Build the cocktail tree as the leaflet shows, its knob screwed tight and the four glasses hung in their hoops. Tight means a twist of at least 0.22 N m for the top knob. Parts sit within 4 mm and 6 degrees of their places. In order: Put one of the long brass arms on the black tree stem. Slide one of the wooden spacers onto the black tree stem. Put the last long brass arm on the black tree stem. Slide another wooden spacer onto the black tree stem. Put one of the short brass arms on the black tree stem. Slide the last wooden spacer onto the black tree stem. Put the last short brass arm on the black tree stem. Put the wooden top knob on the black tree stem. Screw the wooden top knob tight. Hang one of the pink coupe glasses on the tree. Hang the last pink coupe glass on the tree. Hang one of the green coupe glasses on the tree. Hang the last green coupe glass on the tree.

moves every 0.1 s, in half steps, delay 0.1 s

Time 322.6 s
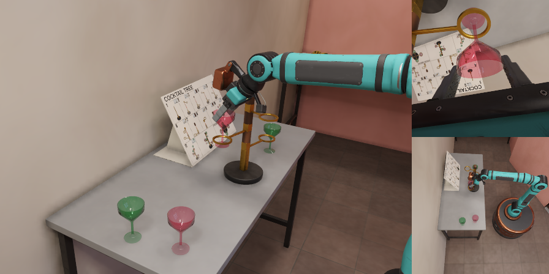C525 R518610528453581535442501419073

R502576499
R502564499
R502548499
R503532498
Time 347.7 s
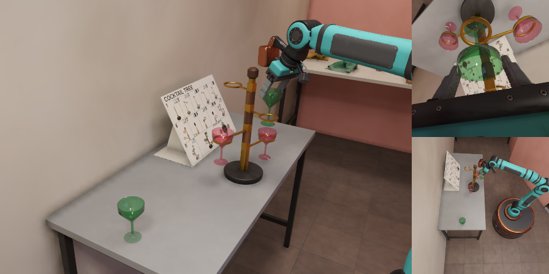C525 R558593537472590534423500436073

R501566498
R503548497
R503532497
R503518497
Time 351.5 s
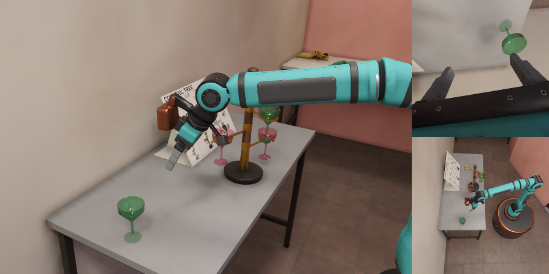C525 R483622471458590514469501405100

R405558428500482500500
R417554440501478502500
R432550451500476502500
R450544468498478502500
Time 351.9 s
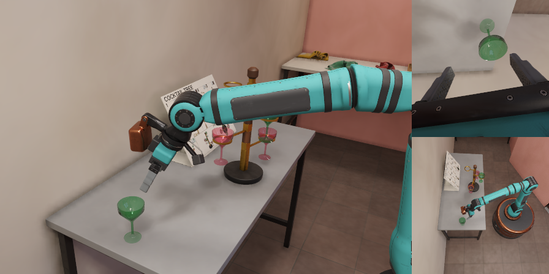C525 R467632459458590510479501402100

R466540482498482500500
R481526493
hold
R498502500
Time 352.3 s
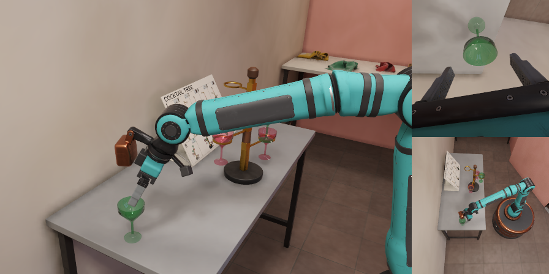C525 R460639455457590505489500401100

hold
hold
hold
hold
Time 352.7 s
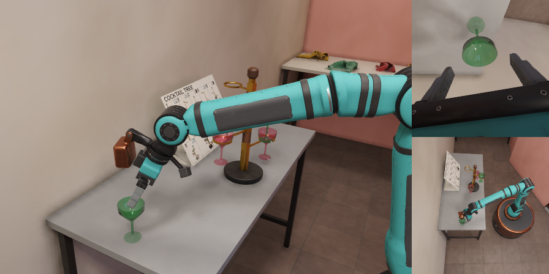C525 R459639455457590504490500400100

R504496500
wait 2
R494516503
R486536503
R476552504
R474556503500500502500
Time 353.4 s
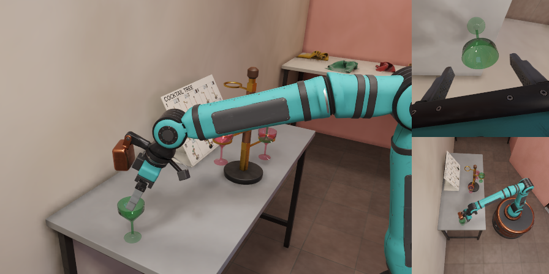C525 R458643455457590504490500400100

R478546502
R484536502
R492518501
hold
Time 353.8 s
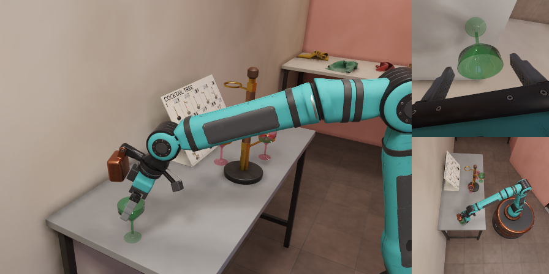C525 R454651456456590504490500400100

R500500500
hold
hold
R502498500500500500497
hold
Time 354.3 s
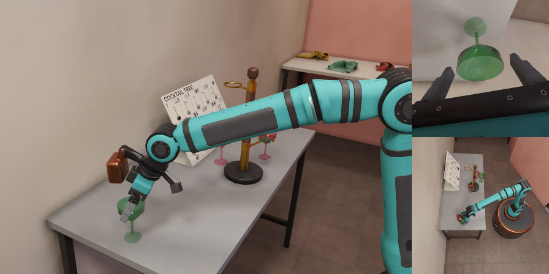C525 R454652456456590504490500400100

R502496500500500500497
hold
R502496500500500500497
hold
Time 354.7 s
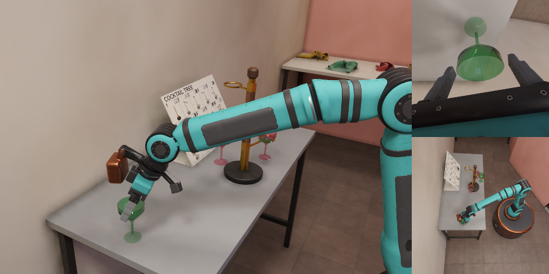C525 R454652456456590504490500400090

R502498500500500500497
hold
R504496500500500500497
hold
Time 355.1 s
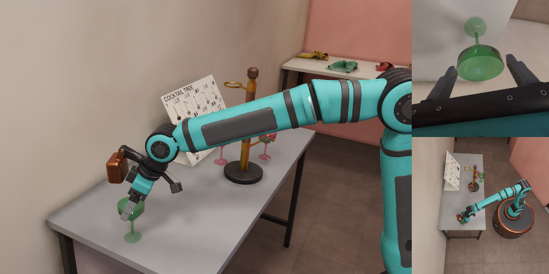C525 R454652456456590504490500400084

R504496500500500500497
hold
R502498500500500502497
hold
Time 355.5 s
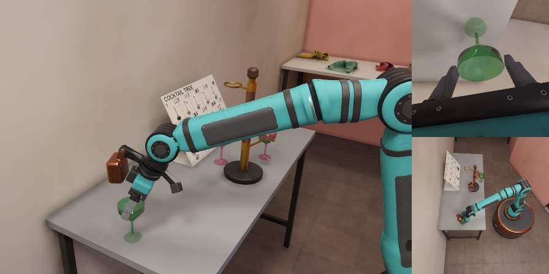C525 R454652456456590504490500400078

R502496500500500500497
hold
R502496500500500500497
hold
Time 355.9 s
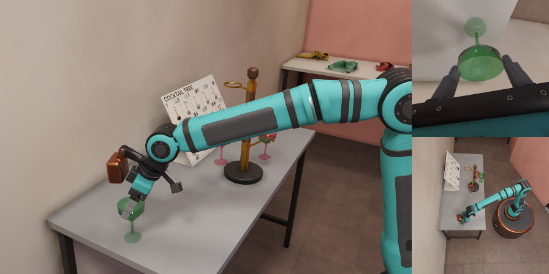C525 R454652456456590504490500400074

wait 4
R507468507500508500500
R512440517500518500500
R526412539500526500500
R540400559500530500500
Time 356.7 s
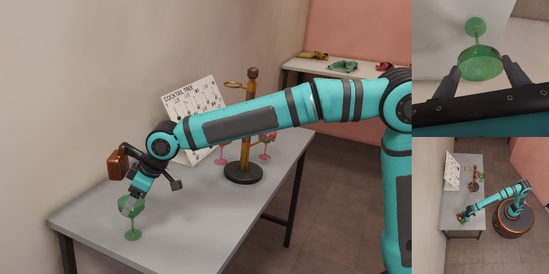C525 R454648457456590506486500401074

R552396576500526500500
R555398584500522500500
R561402590500518500500
R560402591502514499500
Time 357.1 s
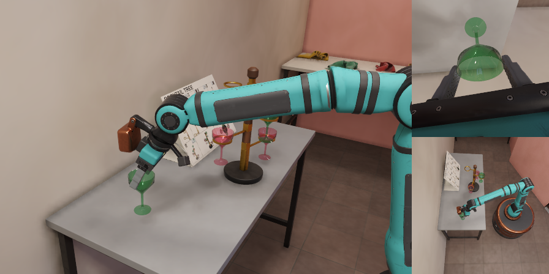C525 R461632468458590512472500404074

R563404591502512499500
R563404591502510499500
R562404590500510500500
R562404590501510502500
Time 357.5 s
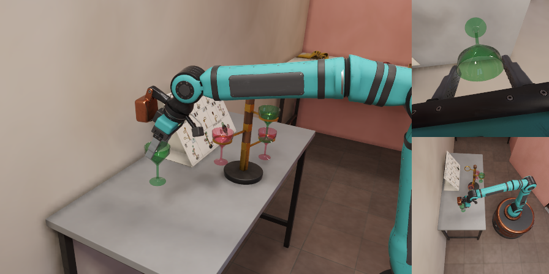C525 R471617483459590516465500406074

R564404591501510502500
R563404591502510499500
R564404590502510499500
R564404590502510499500
